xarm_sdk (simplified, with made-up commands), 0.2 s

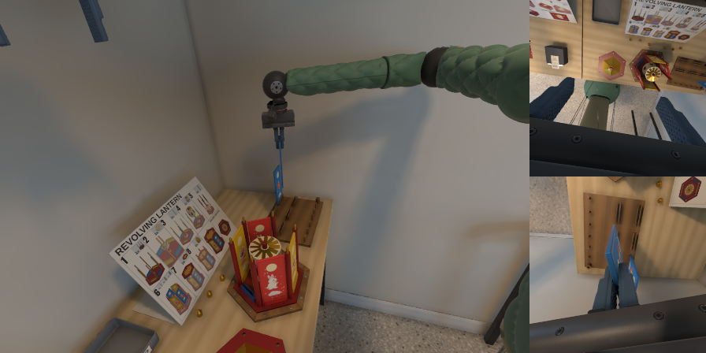R 657 -616 378, 0 0 -100, 93 37 0, 5. L 737 -65 747, 0 0 -100, 0 -100 0, 110. Base. Camera 350 162 710, 39 -79 -48, -92 -39 -9
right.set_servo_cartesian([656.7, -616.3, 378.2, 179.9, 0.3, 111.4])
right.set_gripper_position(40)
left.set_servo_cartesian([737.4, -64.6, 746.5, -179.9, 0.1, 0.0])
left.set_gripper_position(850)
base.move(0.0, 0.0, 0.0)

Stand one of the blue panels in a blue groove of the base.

right.set_servo_cartesian([657.4, -560.6, 395.3, 179.9, 0.3, 116.9])
right.set_gripper_position(3)
left.set_servo_cartesian([737.5, -64.6, 746.4, -179.9, 0.2, 0.0])
